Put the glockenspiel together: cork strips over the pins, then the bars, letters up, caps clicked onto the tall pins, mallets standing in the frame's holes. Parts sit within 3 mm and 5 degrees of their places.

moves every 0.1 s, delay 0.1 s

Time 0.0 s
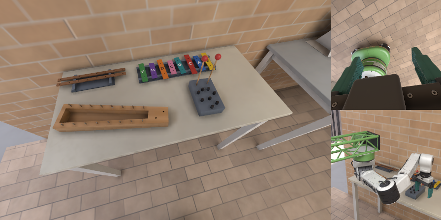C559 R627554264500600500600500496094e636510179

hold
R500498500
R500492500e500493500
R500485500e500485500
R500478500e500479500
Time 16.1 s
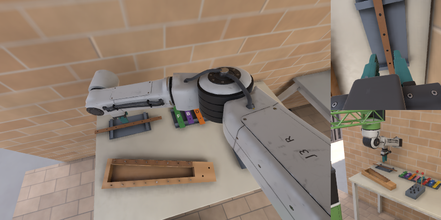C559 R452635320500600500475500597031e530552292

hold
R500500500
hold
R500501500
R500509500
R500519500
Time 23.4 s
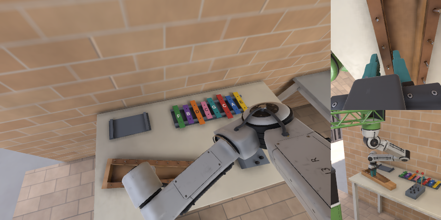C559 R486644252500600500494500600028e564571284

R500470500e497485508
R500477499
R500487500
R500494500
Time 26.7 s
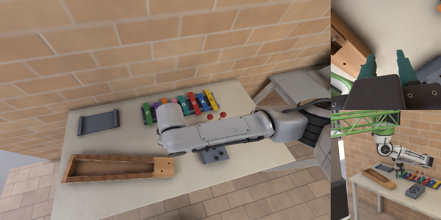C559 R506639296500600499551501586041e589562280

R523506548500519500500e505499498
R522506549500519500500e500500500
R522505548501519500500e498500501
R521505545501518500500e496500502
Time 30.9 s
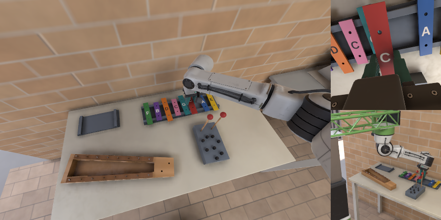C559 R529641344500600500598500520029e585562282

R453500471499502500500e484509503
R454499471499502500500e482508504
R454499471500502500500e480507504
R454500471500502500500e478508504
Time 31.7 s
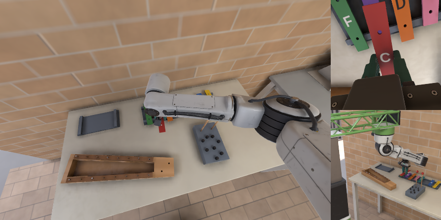C559 R489641319500600500599500514029e565568285

R454499472500502500500e466506502
R454499471e464506501
R454500470500502501500e463505500
R454499471500502501500e461505498
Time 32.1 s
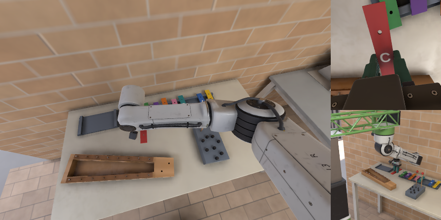C559 R469640306500600500599500512029e550571286

R454499471500502500500e459503497
R454500471500502500500e457502495
R454499471e457501493
R453499471500502501500e456500491
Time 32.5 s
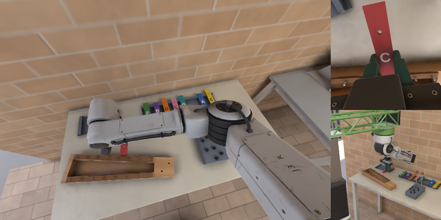C559 R452641295500600500600500508029e536572285

R453499471500503501500e455499489
R454500471500503500500e455497486
R454500471500502500500e454496483
R454500471501502501500e454495480
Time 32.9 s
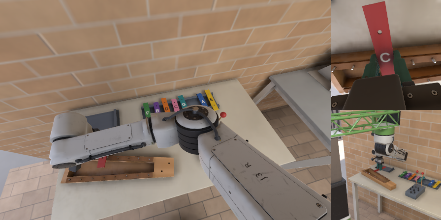C559 R432641282500600499600500505029e517571280

R454501471e454494477
R454502471500501501500e454493473
R459503474e457493472
R466502479500501501500
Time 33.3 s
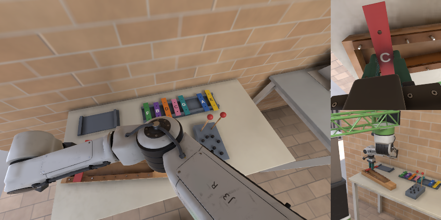C559 R410642268500600499600500502029e492567266

R481501488
R493500496
hold
hold
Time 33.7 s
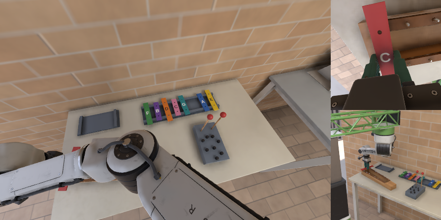C559 R402642264499600500600501501029e487567262

R501502500
R501505500
R500508500
R500509499
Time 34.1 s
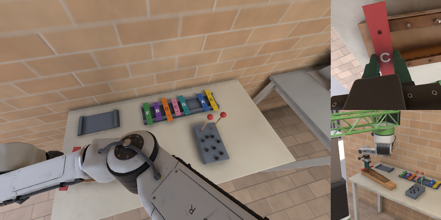C559 R403644264499600500600501502029e487567261

R500510500
R500510500
R500506500
hold
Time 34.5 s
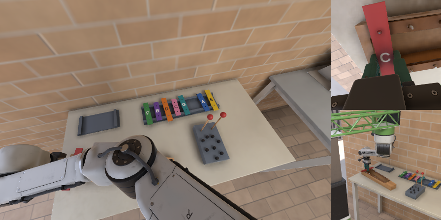C559 R403648264500600500600500502029e486569259

hold
R500500500500500499510
R500500500500500499507
hold
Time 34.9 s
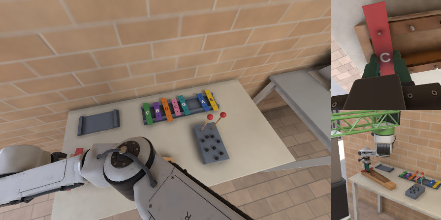C559 R402648264500600500600500502029e485569258

hold
hold
hold
R501493500
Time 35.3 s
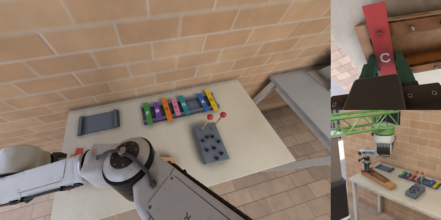C559 R402648264500600500600500502036e485569258

R501481500
R507475505500499501506
R519479514e523495527
R530488523500498500500
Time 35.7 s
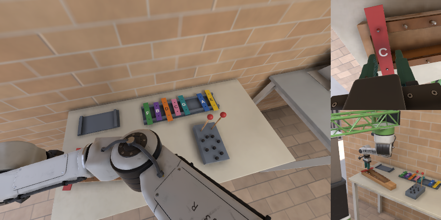C559 R406640267499600500600501502036e491567266

R538497529500497499500
R541502531500497499500
R542503532500497500500
R542503531500497500500e541504520
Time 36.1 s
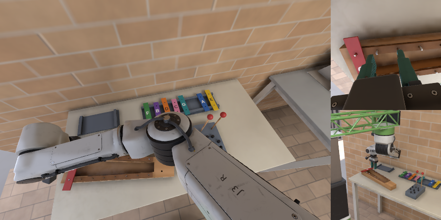C559 R423640280499600500600501507042e508570276

R543504532500497499500e540501518
R542503532500497499500e539501514
R542503532500497500500e539502511
R542503531500497500500e538501510
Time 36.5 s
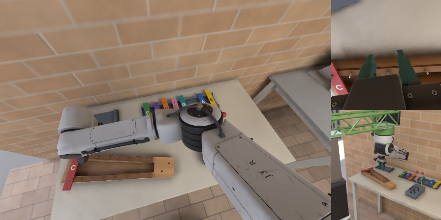C559 R441641294500600500599500511042e526571283

R542504531499497500500e536500508
R542503531500497500500e535498507
R542503532500497499500
R542503532500497499500
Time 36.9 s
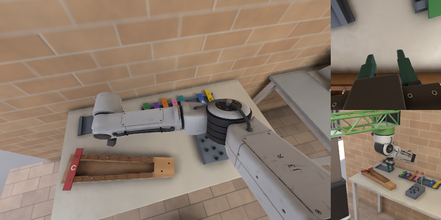C559 R459643307500600500599500516042e541570286

R542503532500497500500
R542503532500497500500e530495503
R542503532500497500500e527493503
R542503532500497500500
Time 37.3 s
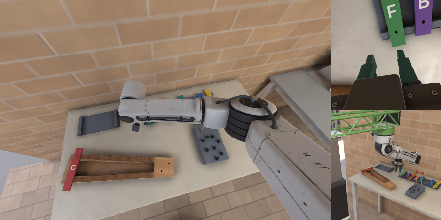C559 R477644321500600500598500521042e554568287

R542503531500497500500
R542502531500497500500
R541502531500497500500e518493501
R535502527e513492501
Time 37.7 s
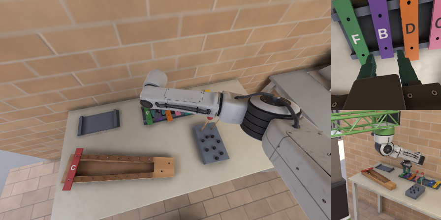C559 R495646335499600499597501525042e563567287

R527502520501498499500
R516501512
R507500505
R501499501500500500500
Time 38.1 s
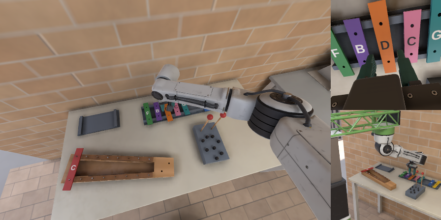C559 R503647341500600500596500527042e566566287

hold
hold
R499511503
R498521506
R498523504
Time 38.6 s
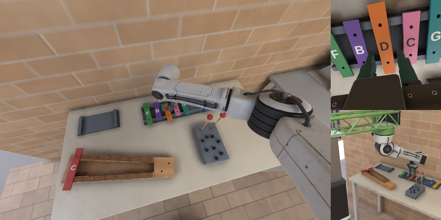C559 R503650342500600500596500527042e563567286

R499518502
R500510500
hold
R500500500
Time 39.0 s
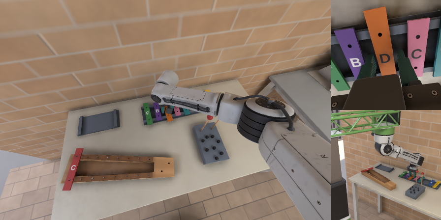C559 R502656343500600500596500527042e560570285

R500500500500500500460
R500500500500500500460
R500499500500500500460
hold
R500499500500500500465
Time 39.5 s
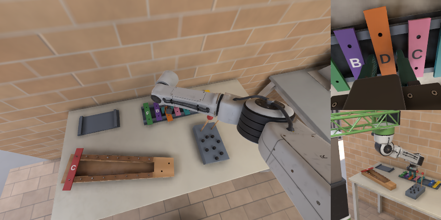C559 R502656343500600500596500527035e560570285

hold
R500497500
R500486500
R499474499e511487505
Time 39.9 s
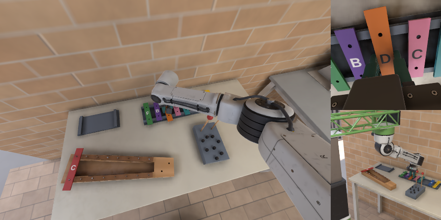C559 R502655343500600500596500527029e561569286

R494466494e511484507
R487466487e508486505
R475477478500502500500e499494503
R465490470500504500500e490502501
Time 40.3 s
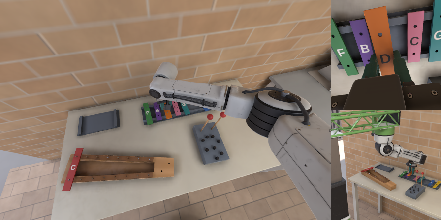C559 R498642339500600500596500527029e564564288

R460498465499504500500e484507500
R460499464499504500500e481507500
R459500464500503500500e478508499
R459500464500503500500e476507498
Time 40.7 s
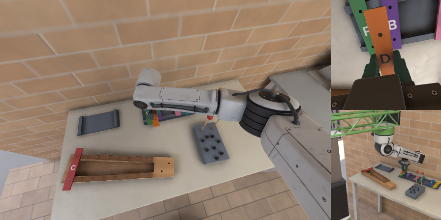C559 R481640324500600500598500521029e556566288

R459500464500503500500e474507498
R459499465500503500500e472507497
R459499464500504501500e470506497
R459499464500504501500
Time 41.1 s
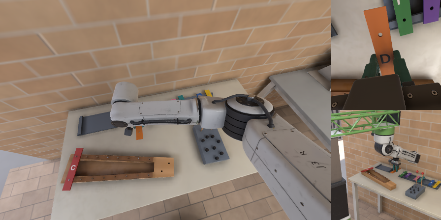C559 R464640309500600500599500516029e544569287

R459500464500503500500
R459500464500503500500
R459500464500504500500e463503491
R460500464500505500500e463501490
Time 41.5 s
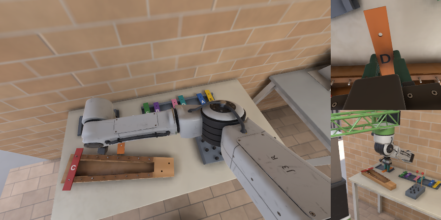C559 R448641295500600500599500511029e533571284

R459500464500505501500e462501488
R459500464500504501500e461501485
R460501465500503500500e460499483
R460502465500502500500e460498481
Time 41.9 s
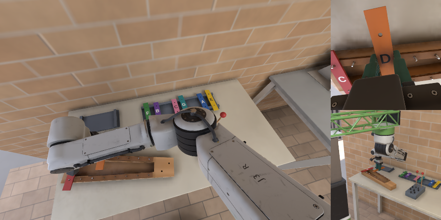C559 R429641278500600500600500504029e512572277

R464503468e463498481
R470503473500501501500
R482501485
hold
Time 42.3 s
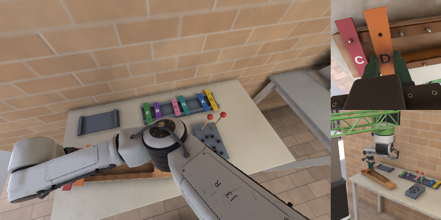C559 R414642265500600500600500502029e499571269

R500499500
hold
hold
hold
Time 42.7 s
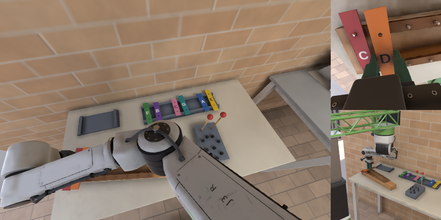C559 R414642265499600500600501502029e499571269

R501503500
R501506501
R501508500
R500509500
R500510500
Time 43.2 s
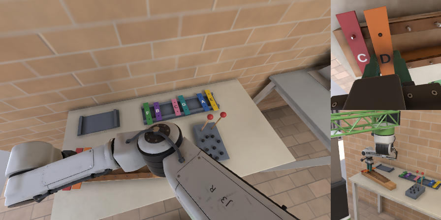C559 R414645265500600500600500502029e499572268

R500510500
R500506500
hold
hold
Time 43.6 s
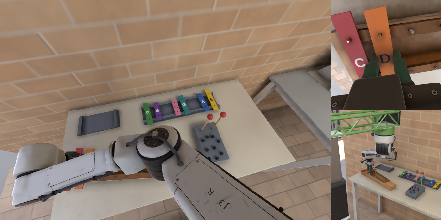C559 R414648265500600500600500502029e499573267

R500500500500500500510
R500500500500500500507
hold
hold
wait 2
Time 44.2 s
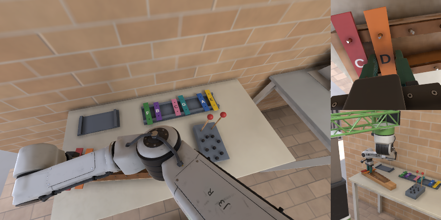C559 R414648265500600500600500502036e499573267

R500493499
R501480500
R508474505500500500506e509490514
R521478513e521493519
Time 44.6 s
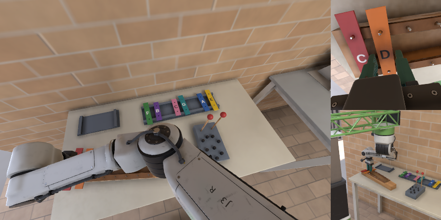C559 R415642265499600500600501502036e501571270

R533487521500499499500e533499521
R541496526500498499500e541504520
R545501528e545506518
R546502529500499500500e546505515
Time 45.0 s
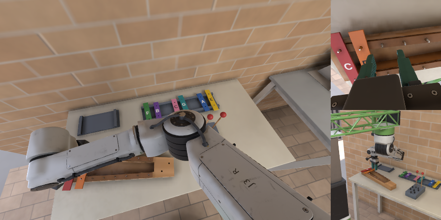C559 R432639276500600500600500504042e517572279

R546503529500498500500e545503512
R546503529e544502510
R546503529500498499500e544501508
R546502529e543500506
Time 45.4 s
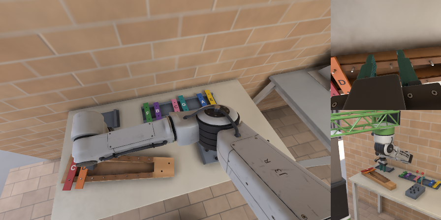C559 R451640289500600500600500506042e537573284

R546502529500498500500e542498504
R546502529500498500500e541497502
R546502529e539496500
R546502529500499499500e537495499
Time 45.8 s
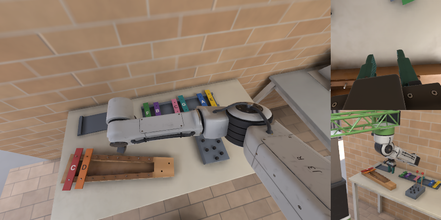C559 R469641300499600500600501509042e551573285

R546502529500498499500e535494498
R545502529499498500500e534494497
R545502529500498500500e532493496
R546502529500498500500e530492496
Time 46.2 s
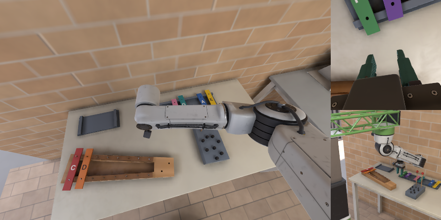C559 R491642314500600500599500512042e570570283

R546502529e528492495
R546502529500499500500e525492495
R546502529500498499500
R546502529500498499500
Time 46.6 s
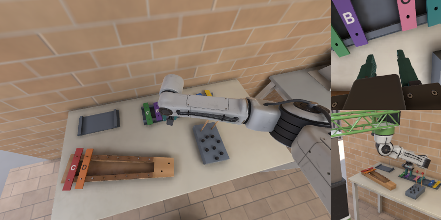C559 R511644327500600500599500514042e581567281

R546502529500498500500
R546502529e516491497
R546502529500498500500e513490499
R546502529501497500500e510492499
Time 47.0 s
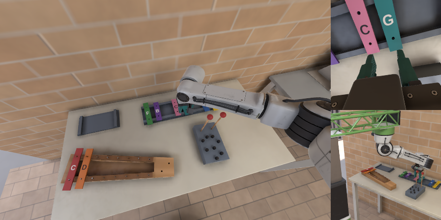C559 R530645339500600499599500517042e588563280

R546502528501497500500e508493499
R547501526
R548502524500499500500
R549502522500499500500
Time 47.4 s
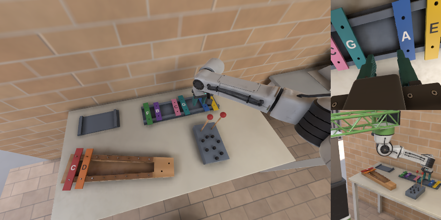C559 R551646351499600500598501520042e591561279

R548502519
R544501515500499499500e501495502
R532501510e500495502
R515500505
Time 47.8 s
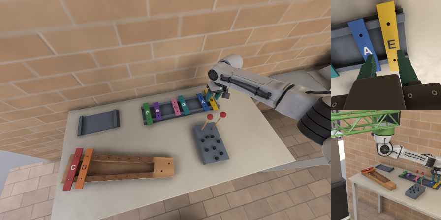C559 R569647358500600499598500521042e591559280

R503499501501500500500
hold
hold
R498511503
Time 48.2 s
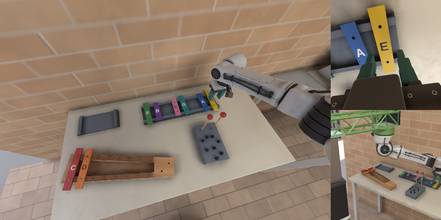C559 R570646358500600500598500521042e591559280

R498521506
R497523504
R499517502
R500510500
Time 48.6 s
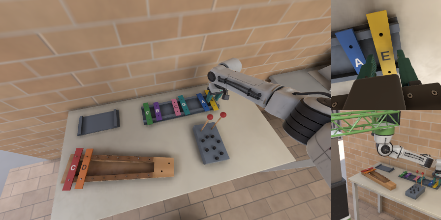C559 R569654360500600500598500521042e585563281

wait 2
R500499500500500500460
R500499500500500500460
R500499500500500500460
hold
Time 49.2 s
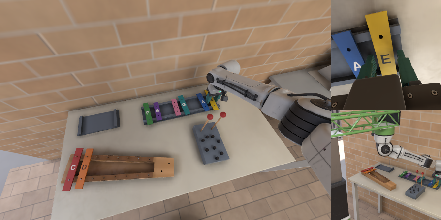C559 R569656360500600500598500521042e583564281

hold
R500500500500500500467
hold
hold
R500498500
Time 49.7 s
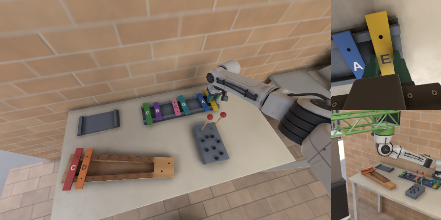C559 R569656360500600500598500521029e583564281

R500486500
R499472499e518484499
R491465495
R481467489
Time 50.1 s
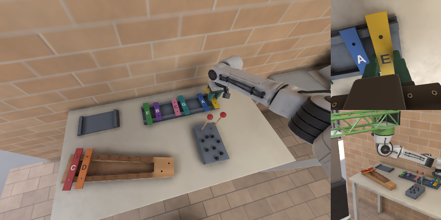C559 R567646359500600500598500521029e590559281

R468479481499501500500
R458491476499502500500e507499495
R452498473500502500500e501503498
R451499472500502500500e498505499
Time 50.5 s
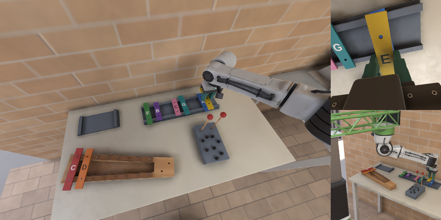C559 R551641350500600500598499519029e594558279

R451500472500502501500e494507501
R450500472499502501500e490508502
R451500472499502500500e487507504
R451500472500502500500
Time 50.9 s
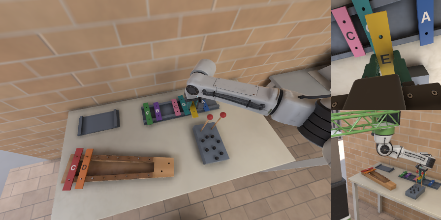C559 R530641337500600500599500516029e590561280

R451500472
R451499471500502500500
R452499471500502500500e478507507
R453500470500502500500e476507507
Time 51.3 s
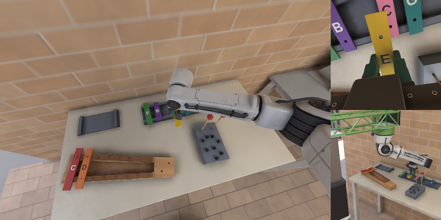C559 R511641327500600500599500514029e584565281

R453500469500502500500e474508506
R453499468e472508505
R454499468500502501500e470509504
R454500467e468510503
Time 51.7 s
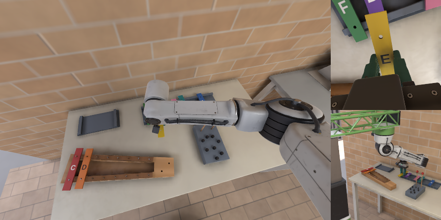C559 R491640313500600500599500511029e572568284

R454500467500502500500e466509502
R454499466e463508501
R455499466500502500500e463507500
R455500466e461507499
